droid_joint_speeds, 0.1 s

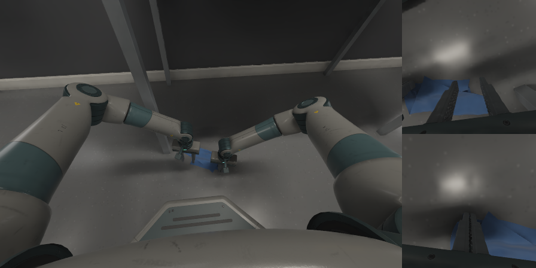R joints 66 26 -125 94 -122 50 -77, 471 -157 20, 0 1 -100, 28 96 1, 2. L joints 77 10 -125 91 -107 54 -104, 511 25 104, 0 0 -100, 25 97 0, 48. Torso joints 170. Base. Head -6 54. Camera 126 -8 884, 58 -6 -82, -10 -100 0

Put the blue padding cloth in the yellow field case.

[0.00, 0.00, 0.00, 0.00, 0.00, 0.00, 0.00, 1.00, -0.26, -0.25, -0.02, -0.53, 0.04, -0.10, -0.34, 0.62, 0.000, 0.000, 0.000, 0.00, 0.00, 0.00]
